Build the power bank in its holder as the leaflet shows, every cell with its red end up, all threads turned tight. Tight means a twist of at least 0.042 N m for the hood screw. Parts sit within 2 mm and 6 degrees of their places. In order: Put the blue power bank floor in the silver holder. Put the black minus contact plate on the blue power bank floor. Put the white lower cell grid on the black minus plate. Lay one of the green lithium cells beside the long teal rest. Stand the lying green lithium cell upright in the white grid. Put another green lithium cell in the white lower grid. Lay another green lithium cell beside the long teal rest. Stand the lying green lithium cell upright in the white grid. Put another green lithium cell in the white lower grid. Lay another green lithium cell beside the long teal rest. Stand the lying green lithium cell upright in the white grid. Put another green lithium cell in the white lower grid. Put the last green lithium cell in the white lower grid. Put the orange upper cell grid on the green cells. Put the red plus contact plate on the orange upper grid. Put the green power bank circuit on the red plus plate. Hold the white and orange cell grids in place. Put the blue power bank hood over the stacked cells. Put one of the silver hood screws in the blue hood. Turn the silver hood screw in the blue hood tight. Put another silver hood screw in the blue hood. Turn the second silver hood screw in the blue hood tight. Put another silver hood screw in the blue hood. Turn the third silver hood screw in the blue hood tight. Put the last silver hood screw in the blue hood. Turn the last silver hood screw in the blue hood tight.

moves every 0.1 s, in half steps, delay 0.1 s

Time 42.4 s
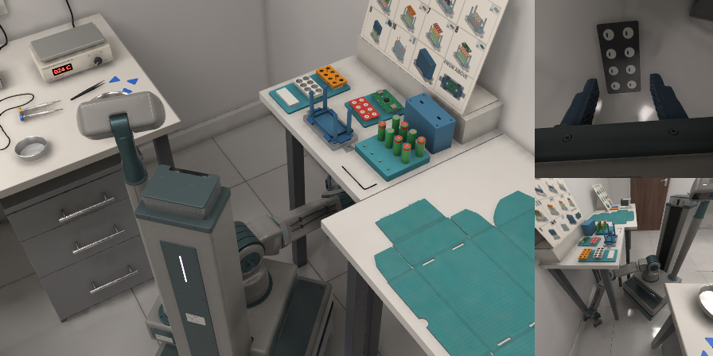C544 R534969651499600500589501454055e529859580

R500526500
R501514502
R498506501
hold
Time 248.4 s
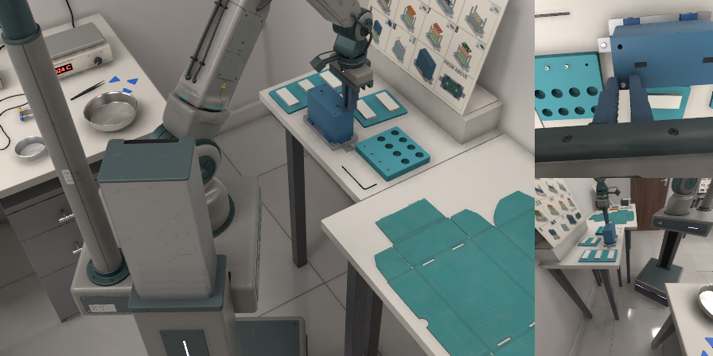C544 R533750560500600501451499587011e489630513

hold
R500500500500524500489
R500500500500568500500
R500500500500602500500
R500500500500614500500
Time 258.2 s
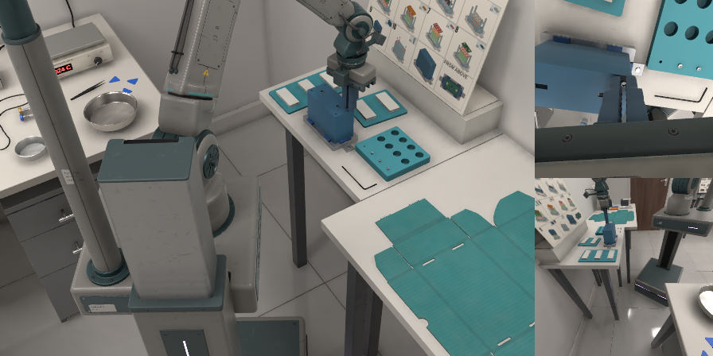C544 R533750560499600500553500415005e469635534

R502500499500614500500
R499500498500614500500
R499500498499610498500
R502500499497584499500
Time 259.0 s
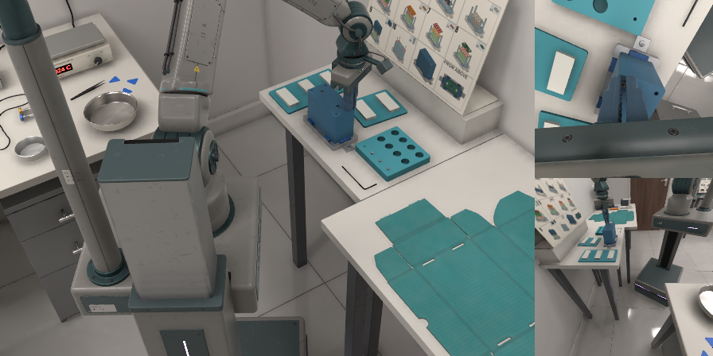C544 R533750560499600500437500423005e462642544

R499500498500542500500
R499500498500568500500
R499500498500596500500
R502500499498610501500e475536536
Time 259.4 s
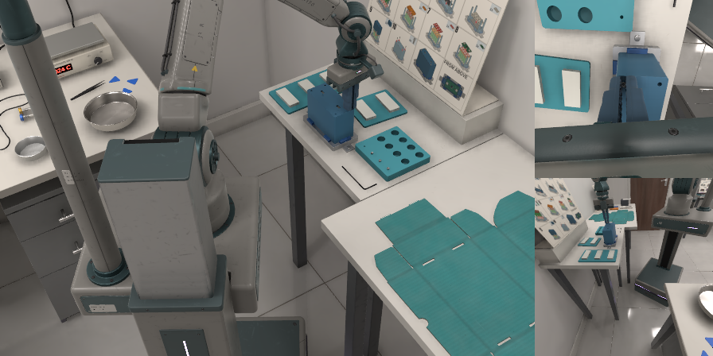C544 R532750560499600501410500456005e459645547

R502500499498614501500
R502500499497614499500
R499500498499614498500
R499500498499614498500
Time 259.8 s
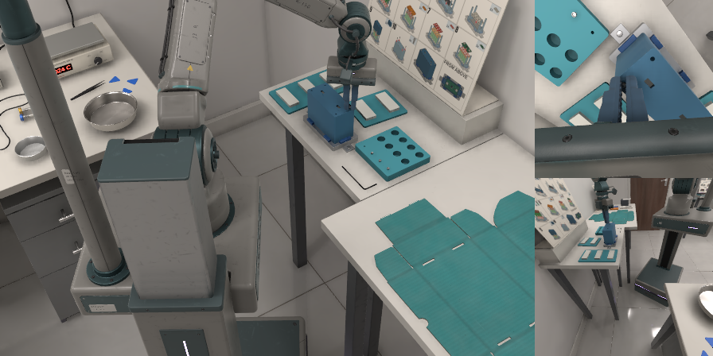C544 R533750560499600501407499536005e454652553

R500500500500616500500e480542529
R500500500498616501500
R500500500498606501500
R500500500500490500500
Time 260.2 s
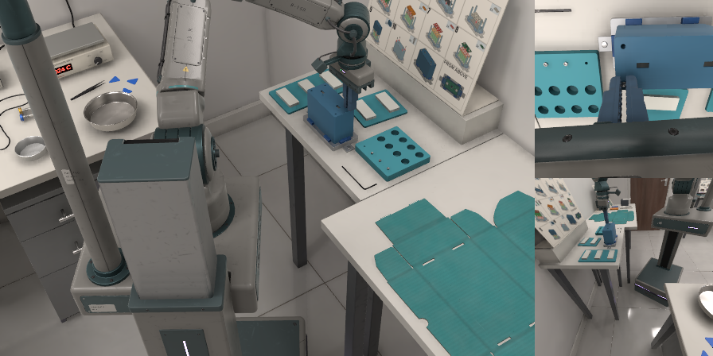C544 R533750560500600500463499593005e450660559

hold
hold
hold
hold
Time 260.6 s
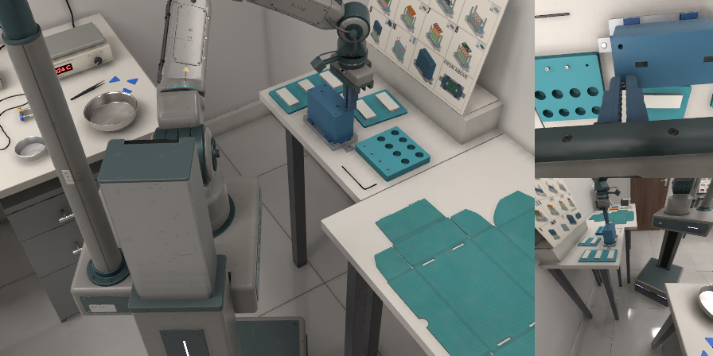C544 R533750560499600501450499587005e452658557

R500500500500460500510e500492496
R500500500500418500507
R499500498500400500500
R500500500500400500500e516468477
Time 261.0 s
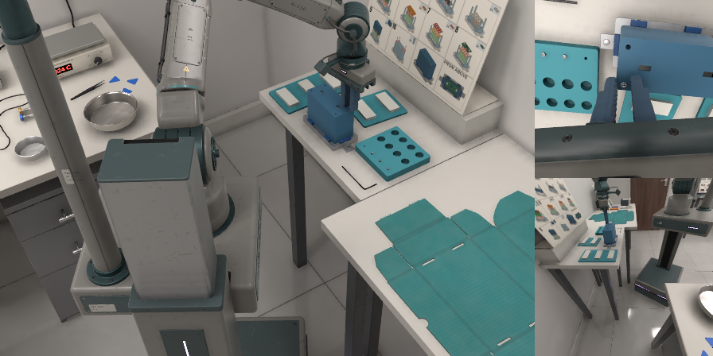C544 R533750560500600501422499563012e453654554

R500500500500400500500
R500500500500400500500e518472476
R499498498500400500500
R500500500500398500500
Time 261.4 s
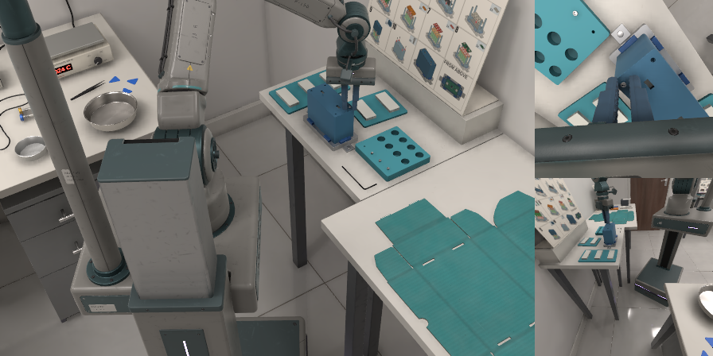C544 R533750560500600500400500495012e457648549

R500500500500398500500e521472475
R500500500500400500500
R500500500500400500500
R500500500500400500500
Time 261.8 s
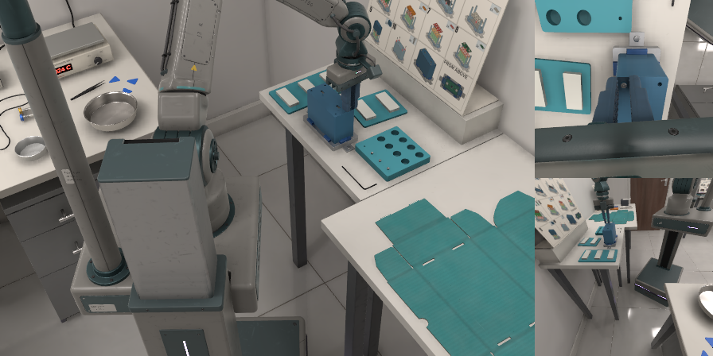C544 R532750560500600500429500429012e461642544

R500498500500400500500e520480473
R498498501501400502500
R498500501500398500500
R502500499500406500500
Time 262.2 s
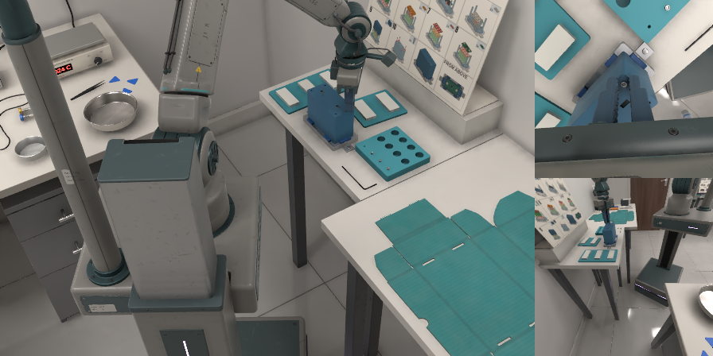C544 R532750560500600500495500400012e466637538

R500500500500440500500
R500500500
hold
hold
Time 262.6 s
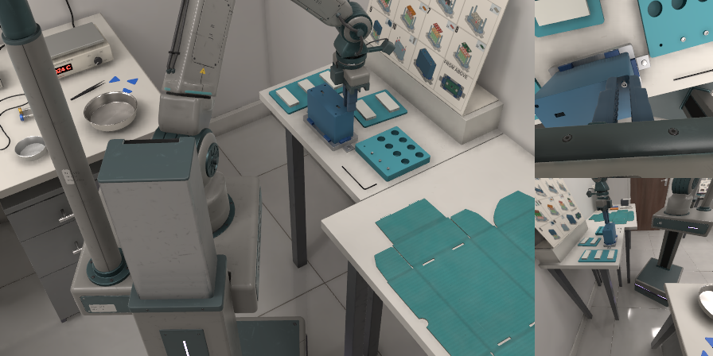C544 R532750560500600500531500405012e468636535

R500500500500500500496
hold
R500500500500500500497
hold
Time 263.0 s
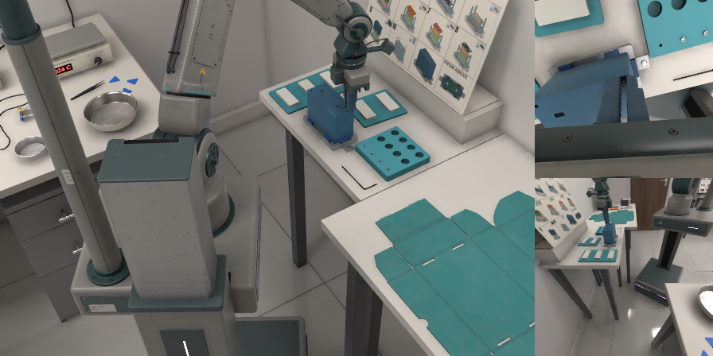C544 R532750560500600500531500405006e468636535

hold
R500500500500500500504
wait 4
R500500500500542500500
R500500500500582500500e477516526
R499500498500600500500
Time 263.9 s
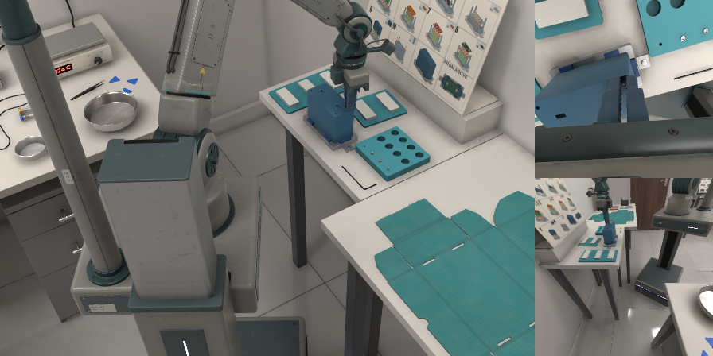C544 R532750560500600500511500401006e466637538

R499500498500600500500
R500500500500600500500
R502500499500602500500
R499500498500602500500e474528534
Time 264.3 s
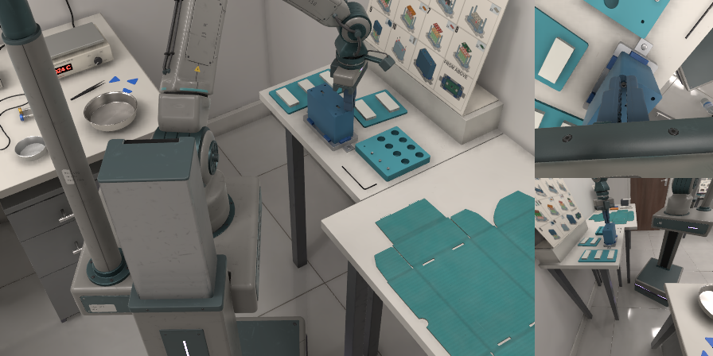C544 R532750560500600501443500418006e461642544

R499500498500600500500
R500500500498600501500
R500500500498602501500
R500500500500602500500
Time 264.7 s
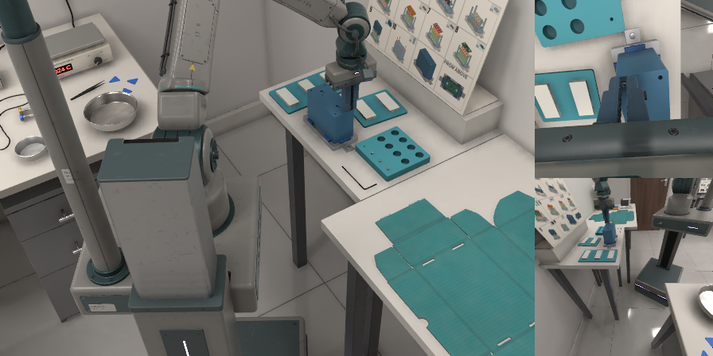C544 R532750560499600500402499478006e457648550

R500500500500600500500
R499500498500600500500e480536527
R500500500500600500500
R500500500500602500500
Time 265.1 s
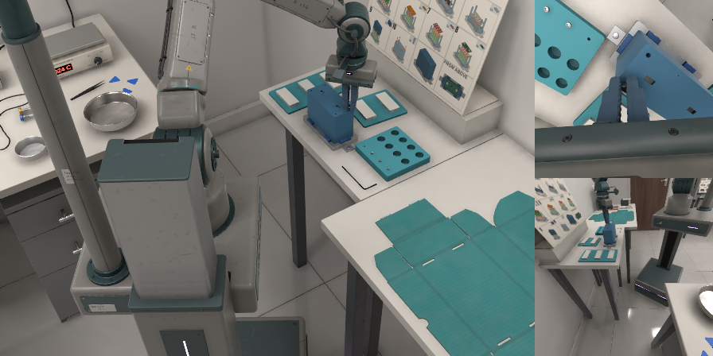C544 R532750560499600501413499549006e453655555

R500500500498594501500
R500500500498560501500
hold
R500502500500504500500
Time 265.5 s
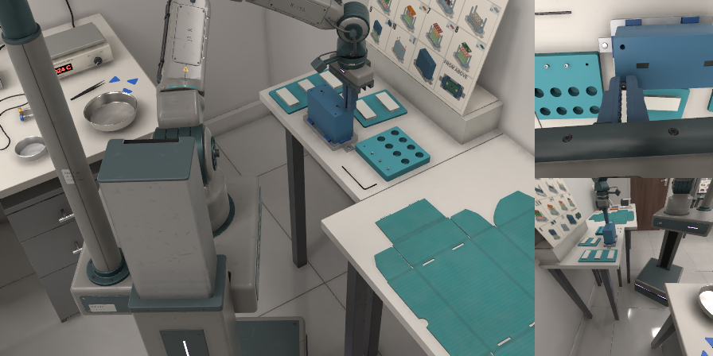C544 R532750560499600500450499587005e451658558

hold
R500500500500500500510
R500500500500500500506
hold
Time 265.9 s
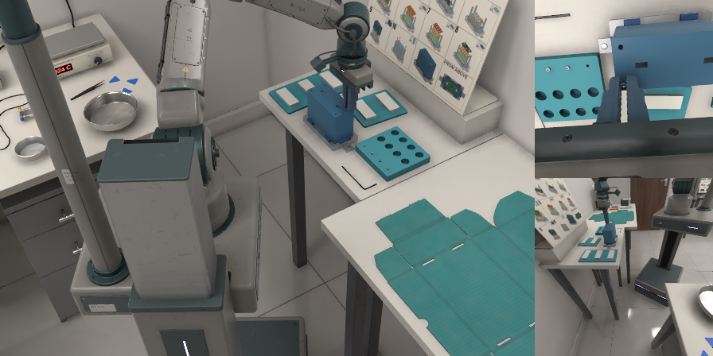C544 R532750560499600500451499587015e451659558

hold
R500500500500492500500
R500500500500456500500
R499498498500418500500e508476483
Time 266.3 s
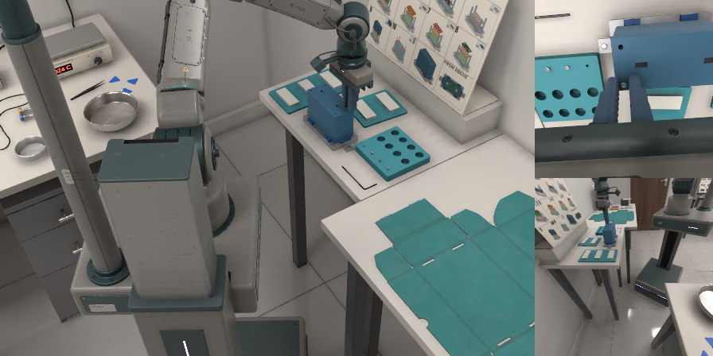C544 R532750560499600500446500584011e452657557

R499496498502398499500
R500496500502394499500
R500496500500394500500e518466476
R500498500500394500500
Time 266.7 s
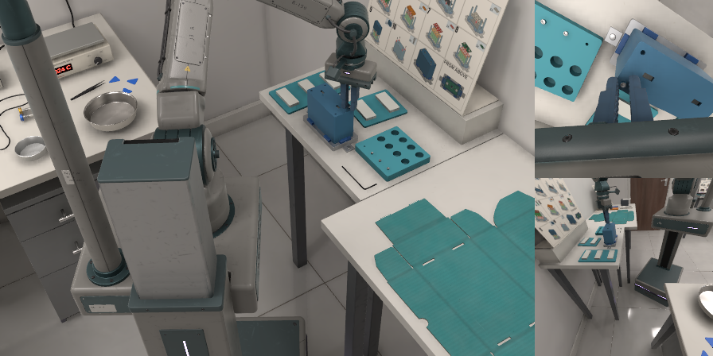C544 R532749560500600501404500527011e455650552

R498498501500394500500
R500498500500394500500
R500496500500394500500e520472471
R500496500500394500500
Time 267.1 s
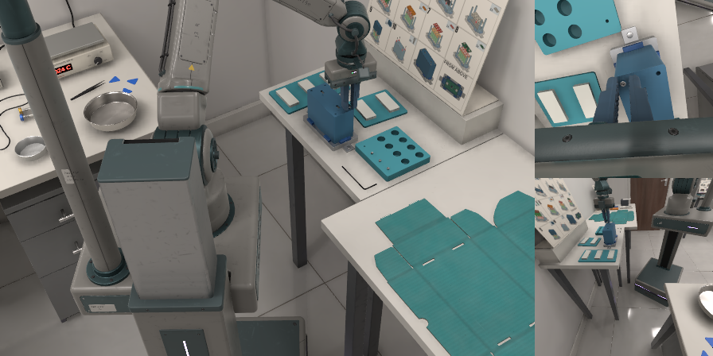C544 R532749560500600500412500452011e459643546

R500496500500394500500
R502496499500394500500
R502498499500394500500
R500498500500394500500e522480472
